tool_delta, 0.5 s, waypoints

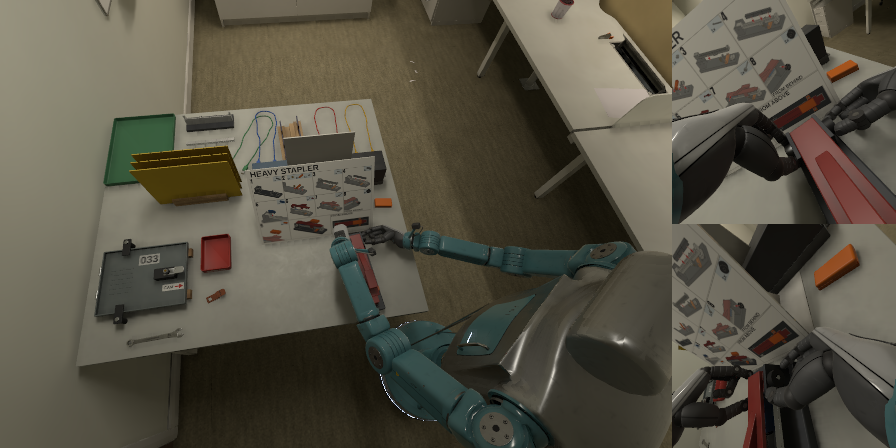R 159 1061 439, -96 0 -28, -22 60 77, 22, tips 15 22 124, 15 73 126, 7 44 74. L 80 1055 417, 16 99 4, 27 0 -96, 8, tips 17 -30 124, 17 -63 125, 7 -45 63. Base. Camera 1966, 4 91 42, 100 -5 0

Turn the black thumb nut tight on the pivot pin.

R499500499499501461499t500500500i501499500m500500500 L501500500500500500492t503477492i503524490m500500500 B500500500
